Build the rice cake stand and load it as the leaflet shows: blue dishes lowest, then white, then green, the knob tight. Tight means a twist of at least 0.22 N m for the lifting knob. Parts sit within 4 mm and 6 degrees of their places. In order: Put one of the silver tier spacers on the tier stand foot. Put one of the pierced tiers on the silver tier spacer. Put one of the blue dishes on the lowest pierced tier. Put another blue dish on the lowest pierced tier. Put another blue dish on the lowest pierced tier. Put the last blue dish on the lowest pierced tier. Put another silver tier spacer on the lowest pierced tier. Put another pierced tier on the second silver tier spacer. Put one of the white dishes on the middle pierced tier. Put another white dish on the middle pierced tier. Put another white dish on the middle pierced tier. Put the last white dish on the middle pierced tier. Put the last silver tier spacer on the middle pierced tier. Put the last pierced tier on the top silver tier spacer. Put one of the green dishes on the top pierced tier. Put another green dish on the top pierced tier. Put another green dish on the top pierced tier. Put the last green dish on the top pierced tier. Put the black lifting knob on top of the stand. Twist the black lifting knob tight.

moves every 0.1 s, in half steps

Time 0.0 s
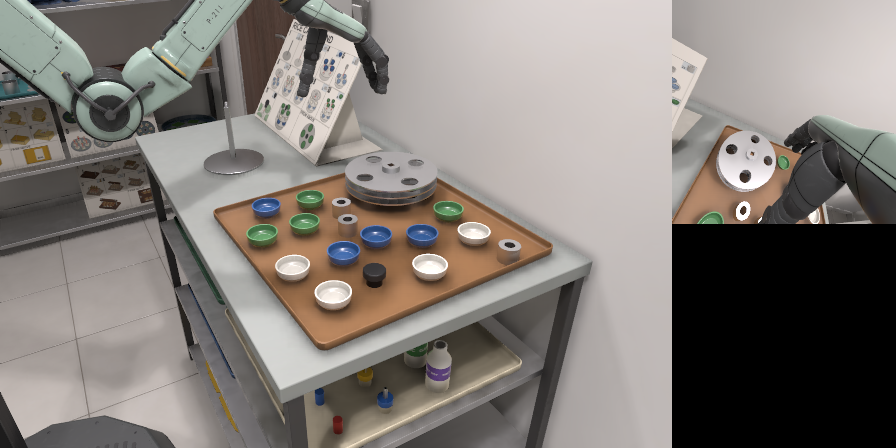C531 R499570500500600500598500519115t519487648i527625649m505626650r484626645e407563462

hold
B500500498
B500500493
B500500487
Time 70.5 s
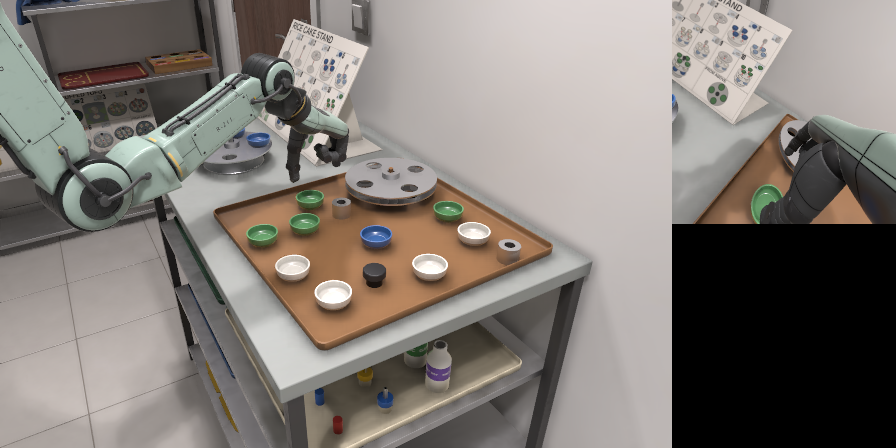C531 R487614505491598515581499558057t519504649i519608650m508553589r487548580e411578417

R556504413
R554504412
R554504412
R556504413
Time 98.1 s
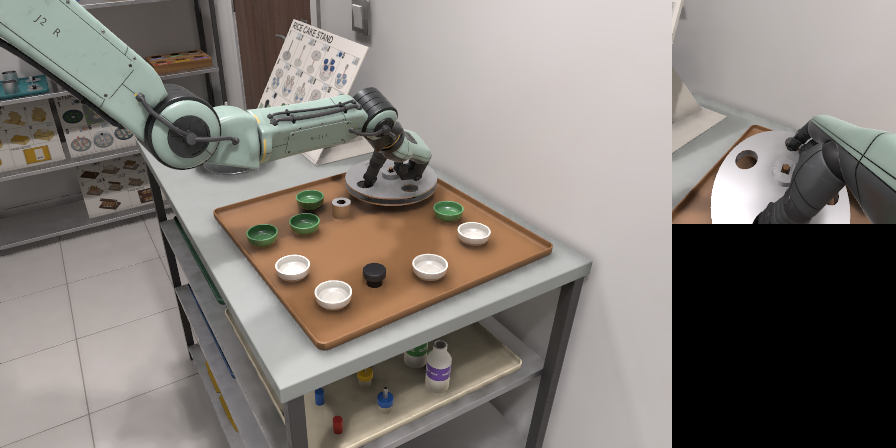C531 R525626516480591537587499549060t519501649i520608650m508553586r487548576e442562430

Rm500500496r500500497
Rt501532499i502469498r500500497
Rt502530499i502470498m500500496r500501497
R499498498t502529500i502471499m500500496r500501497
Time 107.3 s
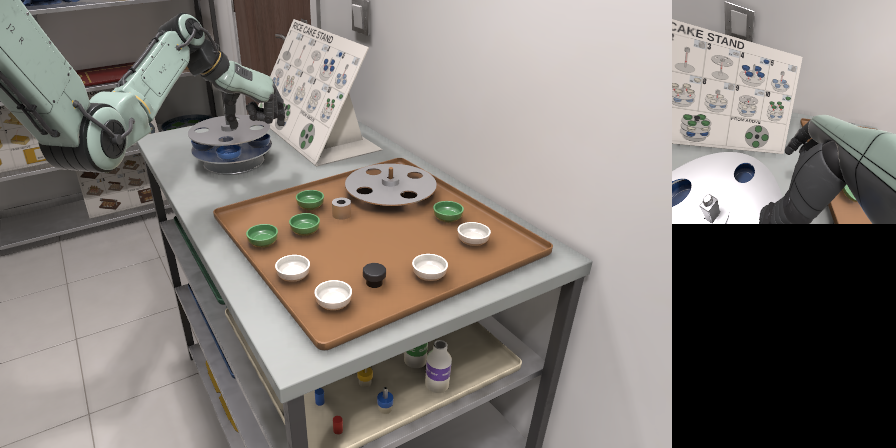C531 R454604548496595532600501510059t520504649i519612650m508553590r487548579e403569443

R582506436497496497500t500501500i500500499m499500500r500500501
R582506436497494497500i500497500
R583506434496494498500i500499499m500500501r500500501
R583504434496494498500
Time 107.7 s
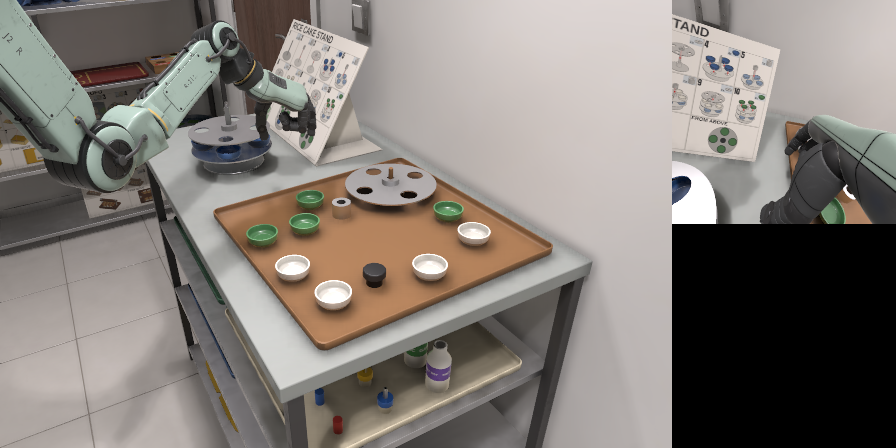C531 R470605536496595530599500514056t520505649i519609650m507553590r487548580e408573434

R583506434496494498500
R583506434496494498500
R582506436496494498500
R582506436496496498500
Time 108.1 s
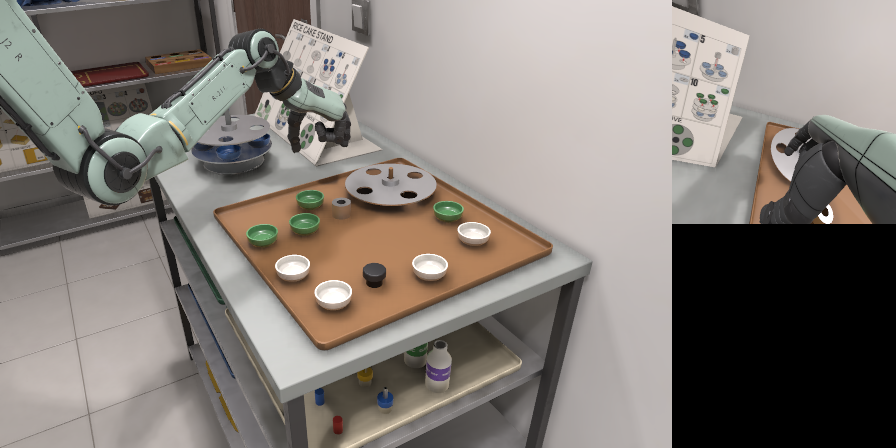C531 R491607519495596526598500519056t520505649i519607650m508553590r487548580e414574428

R582504436496494498500
R583504434496494498500
R583506434497494497500
R582506436497494497500
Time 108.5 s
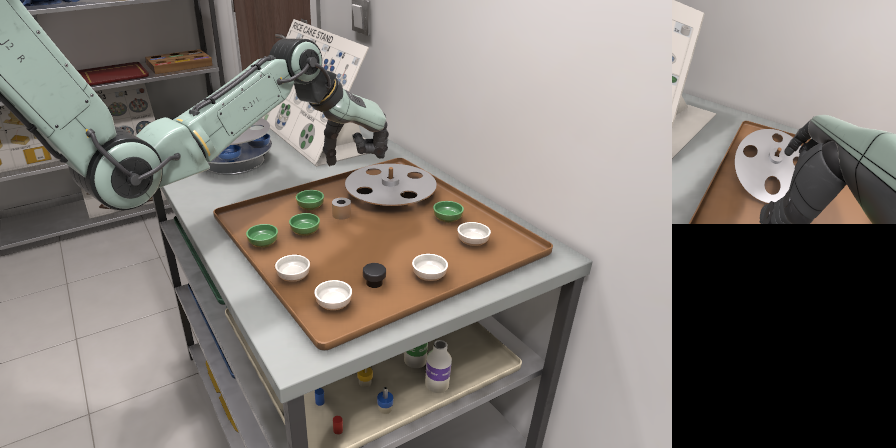C531 R509608505495597523597499524056t520505649i519607650m508553590r487548580e420573424

R580506434496494498500
R583504434496494498500
R583504434496496498500
R582506436496496498500
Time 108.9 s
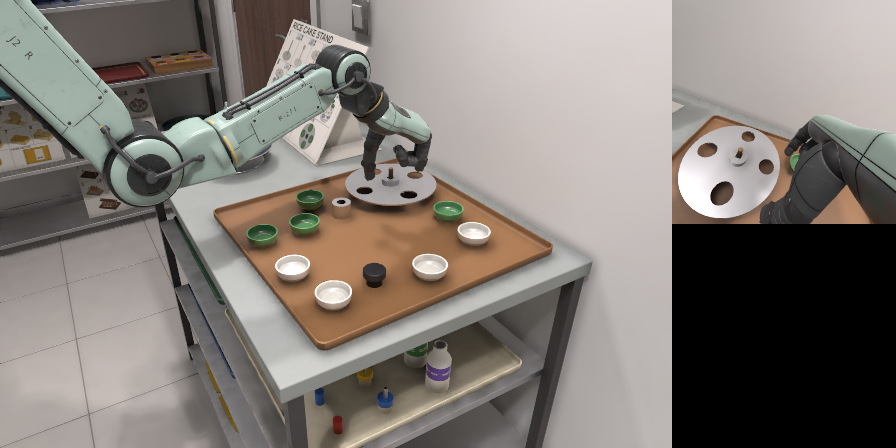C531 R527609490495598520596499529056t520505649i519607650m508553590r487548580e430571421

R582506436497494497500
R582504433497494497500
R582506433496496498500
R582510436496496498500
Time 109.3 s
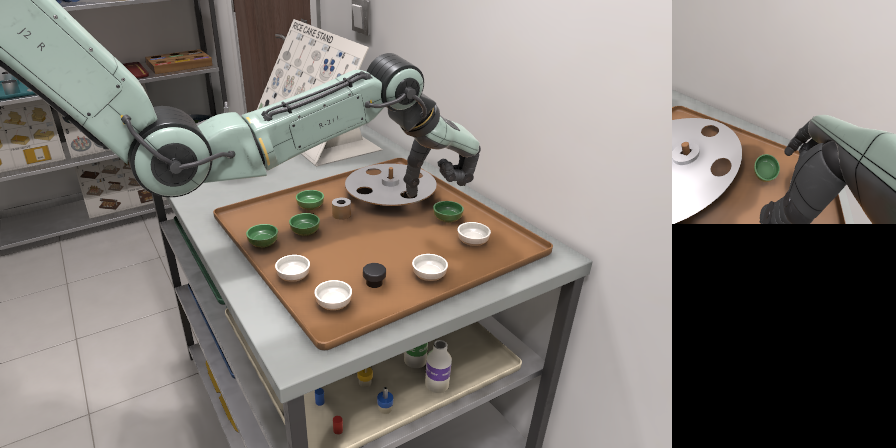C531 R545611476494598518594499533056t520505649i519607650m508553590r487548580e441566418

R577514439
R563522448499498498500
R548528461499496498500
R528528477
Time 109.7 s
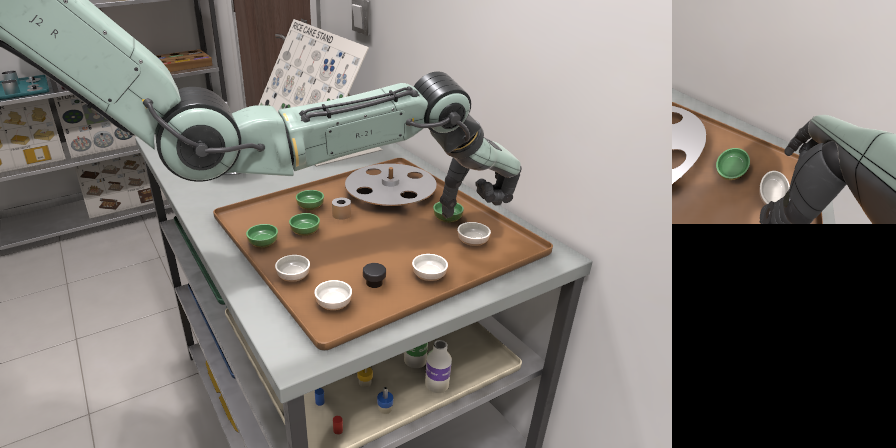C531 R559616465494598517593500536056t520505649i519607650m508553590r487548580e452559415

R512522490
R503514497
hold
R498500501499500498500
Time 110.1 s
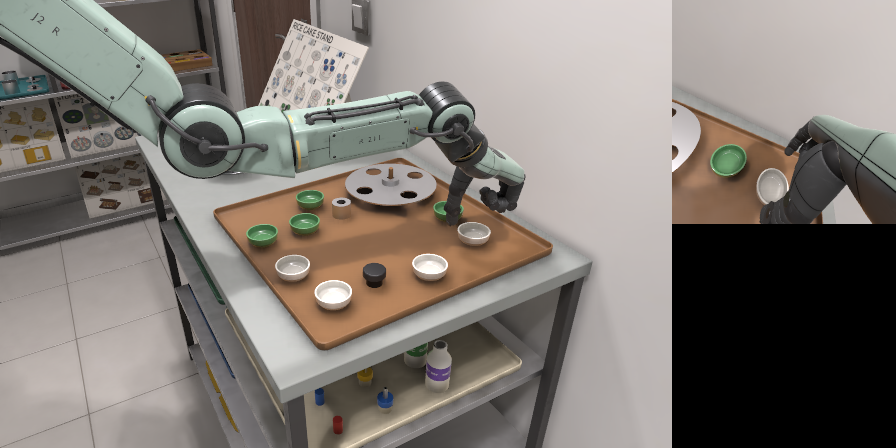C531 R559619464495598517593499536056t520505649i519607650m508553590r487548580e454558415

hold
hold
hold
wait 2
R497520500t500503500i500497500
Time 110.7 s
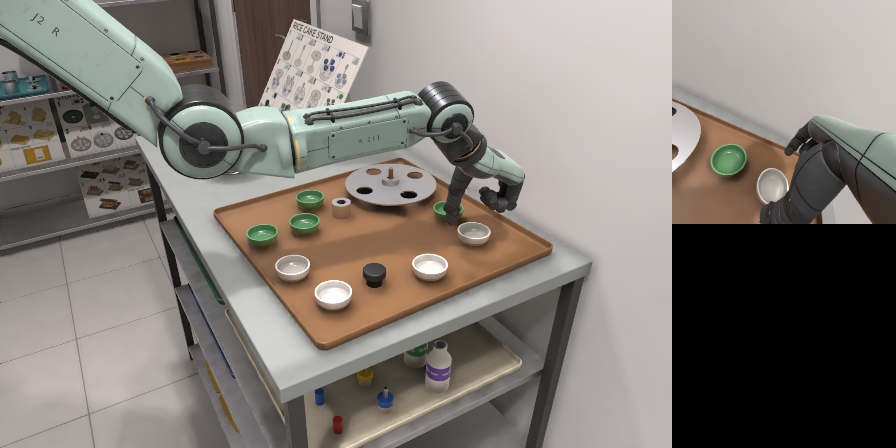C531 R559619464495599516593499536056t520505649i519607650m508553590r487548580e454558415

R497538500501502502500t500506500i500494500
R497542500t500509500i500491500
R500532500t500511500i500489500
R499518498t500511500i500489500
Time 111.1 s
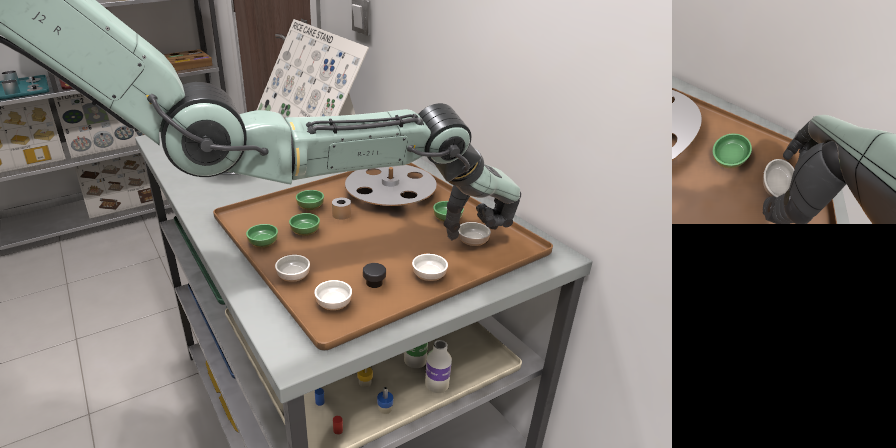C531 R559627464494598517594500535040t520515649i519596650m508553590r487548580e454557415

Rt500511500i500489500
Ri500495500
R500500500t500501500r500500499
Rt501507499i502490499m500500497r500500497
Rt501514498i502483498m500499496r500500496
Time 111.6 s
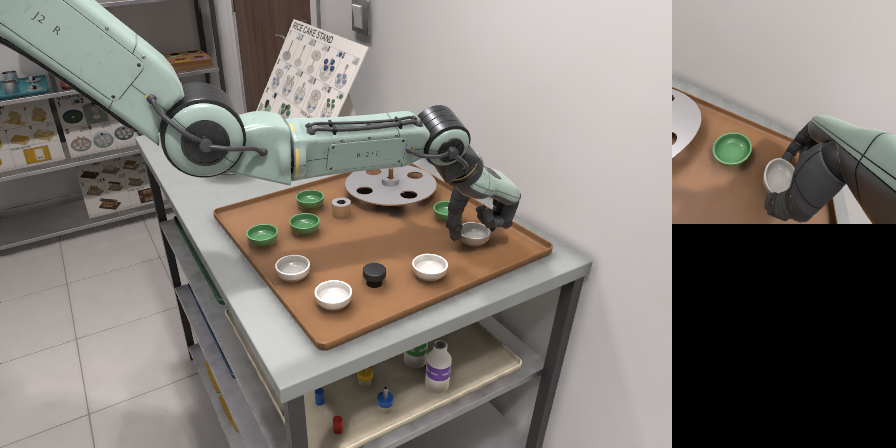C531 R559627464494598517594499535035t520519649i519592650m508553589r487548579e454557415

Rt501516497i502483497
Rt501519497i502481497m500500496r500500496
Rt501519497m500500496
Rm500500496r500500497
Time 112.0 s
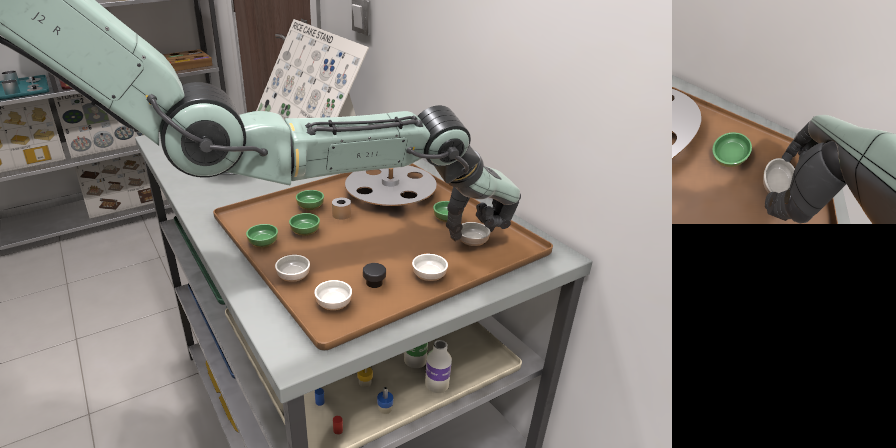C531 R559628464494598517594499535033t520519648i520590650m508552584r487548574e454557415

R500496500m500500496r500501497
R500480500
R500460500m500500496r500501497
R500432500
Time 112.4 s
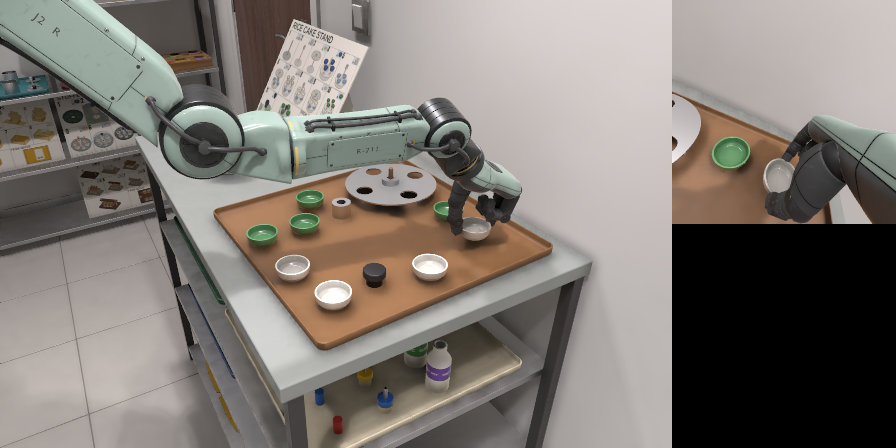C531 R559623464495598517594499535033t519519648i520590650m508552579r487549571e453558415

R498412501m500501497r500501497
R498400501
R497396503
R490396510t502519497m500501499r500502499
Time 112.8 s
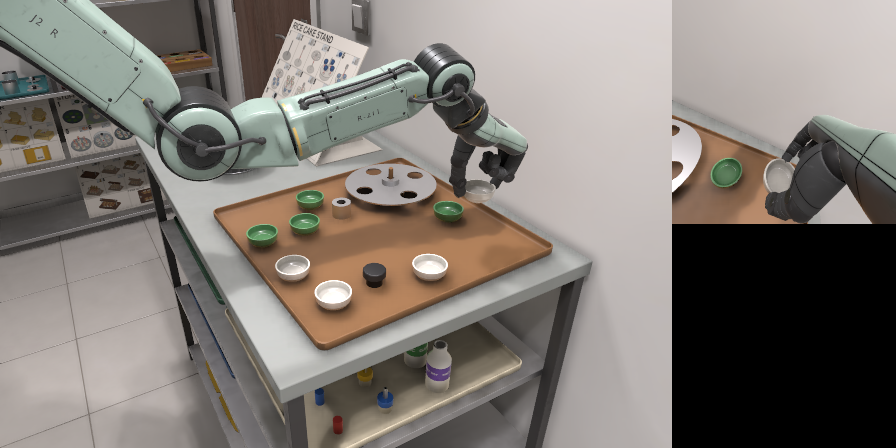C531 R558602465495598517594499535033t519519648i520590650m508553577r487550568e453558415

R478402521
R461418537
R445434553
R431458564
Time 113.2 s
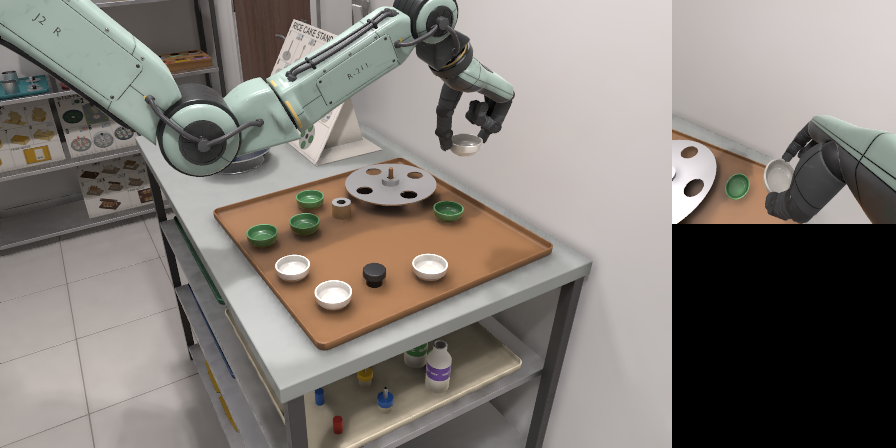C531 R551584472495598517594499535034t519520648i520590650m508554576r487552568e451559419

R423480571
R422494575
R422500575
R423500573
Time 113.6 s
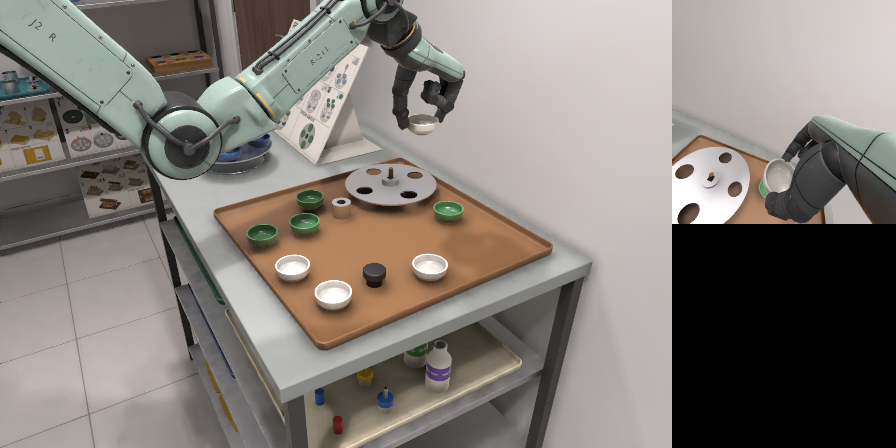C531 R534581488495598517594499535034t519520648i520590650m508554576r487552568e442563425

R423500571
R423500571500498500500
R422502572
R422500572
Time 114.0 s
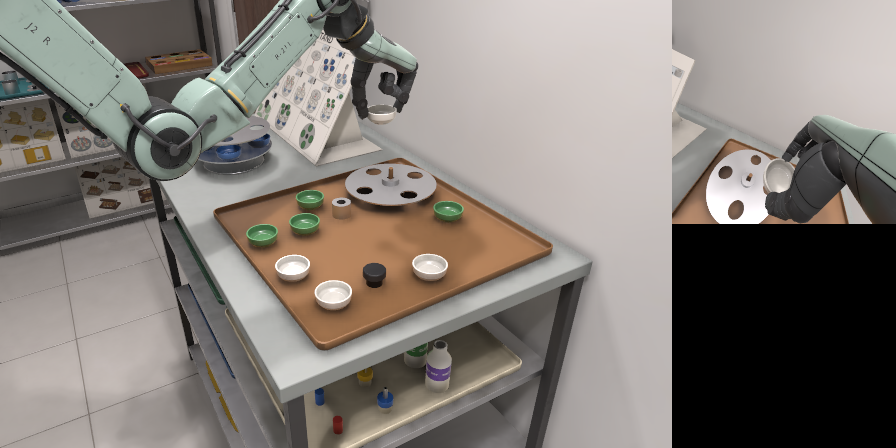C531 R517581503495598517594498535034t519520648i520590650m508554576r487552568e433566431

R422500572
R422500572
R423500571
R423500571
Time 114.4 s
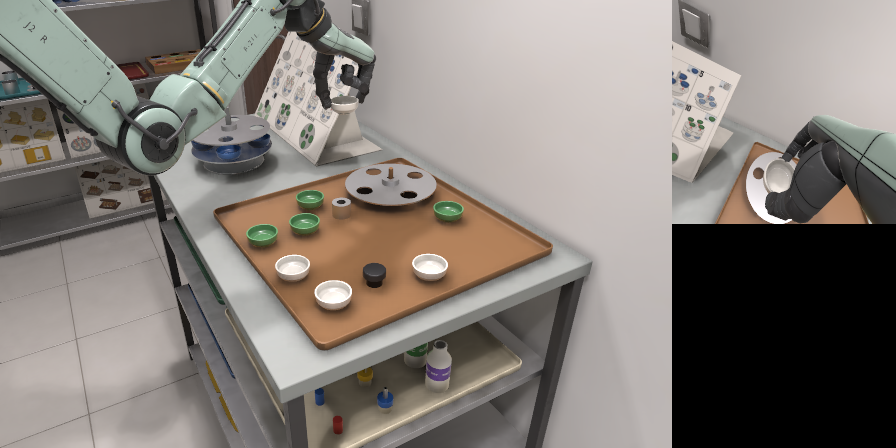C531 R499581519495598517594499535034t519520648i520590650m508554576r487552568e426567437

R425500572
R425500572
R422500572
R421500570
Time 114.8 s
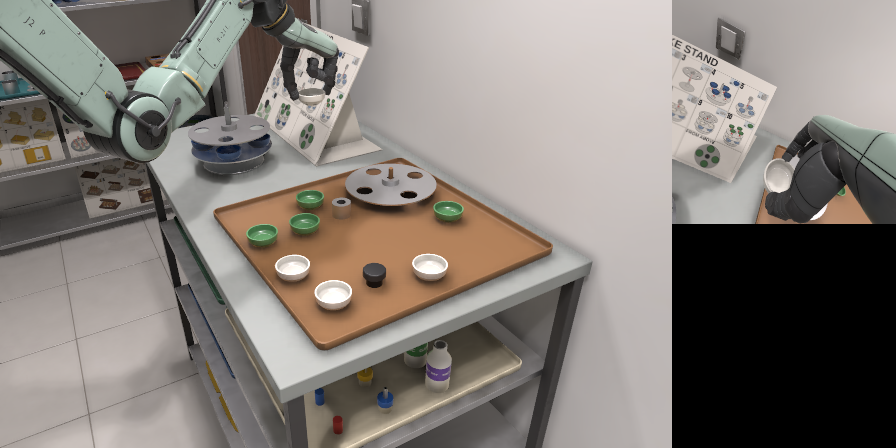C531 R482582535495598517594499535034t519520648i520590650m508554576r487552568e419565444

R423498571
R423500571
R423500571
R422500572
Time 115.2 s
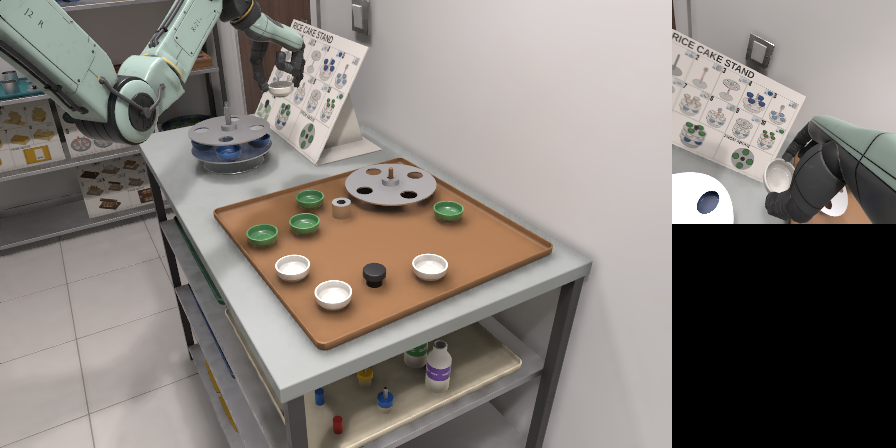C531 R465582551495598517594499535034t519520648i520590650m508554576r487552568e413562453

R422500572
R423500571
R423500571
R425510569t503519497
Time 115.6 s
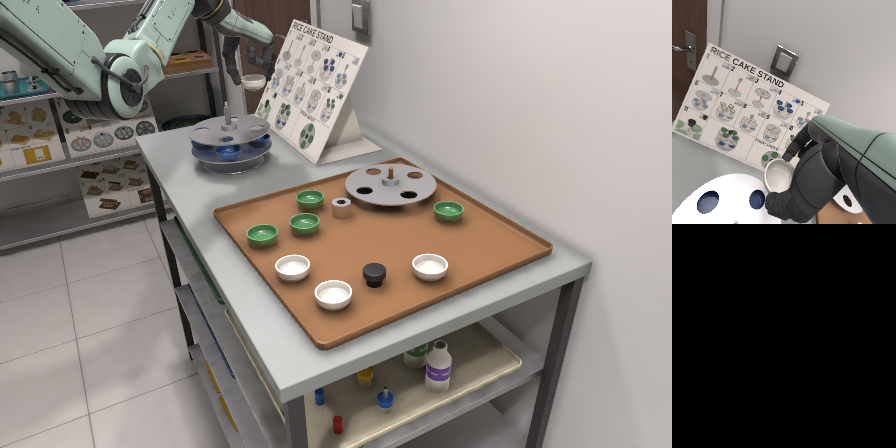C531 R448582567495599516594499535034t519520648i520590650m508554576r487552568e406555463

R428524567
R438546556
R449564545
R469572528
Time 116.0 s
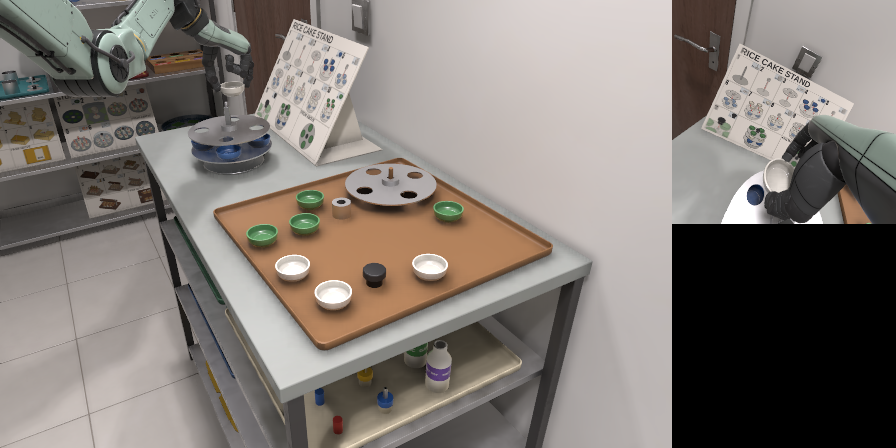C531 R435590578495599516594499535034t521520648i520590650m508554576r487552568e400549471

R486566514
R495550504
R500532500
R502516499
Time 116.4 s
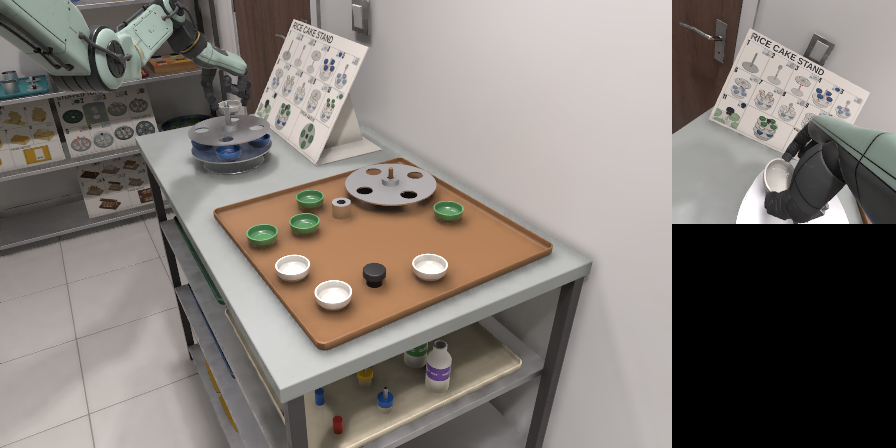C531 R432603582495599516593499536034t521520648i520590650m508554576r487552568e399548472

R502504499
hold
hold
hold
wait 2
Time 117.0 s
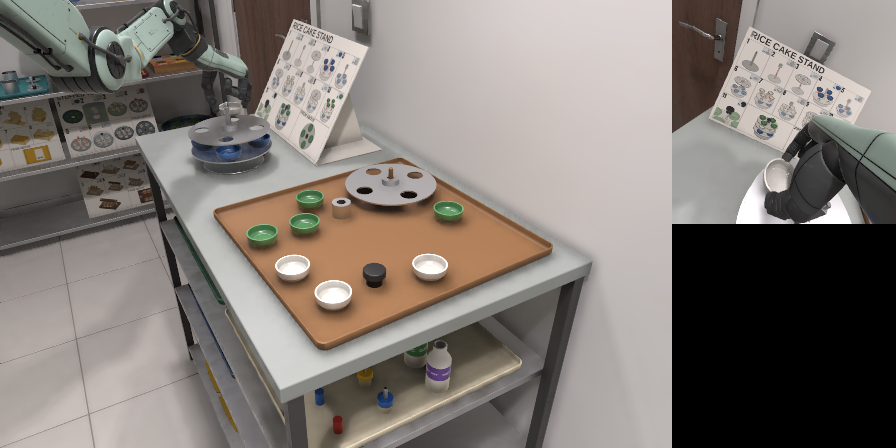C531 R432604581495598517593499536034t521520648i520590650m508554576r487552568e399548471

R502508499
R504516499
R503516500
R500510500
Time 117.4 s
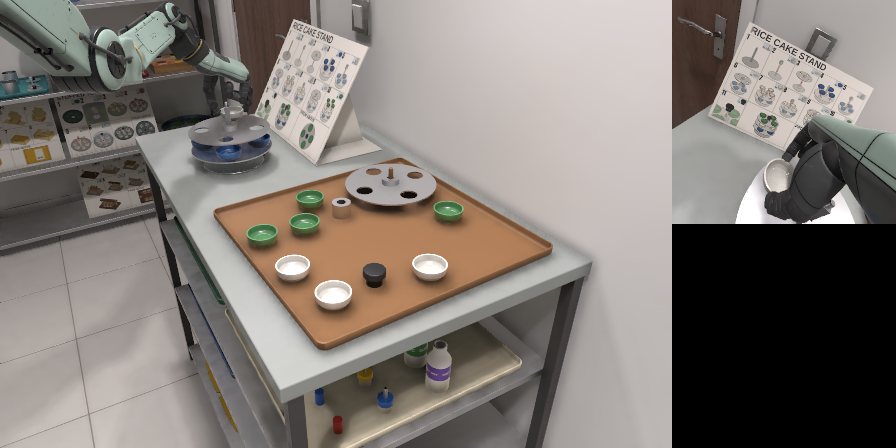C531 R432606581495598517594499535034t521520648i520590650m508554576r487552568e399548472

R499506498
hold
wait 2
Rt500509499i501491499
R500502500t500499500i500499500
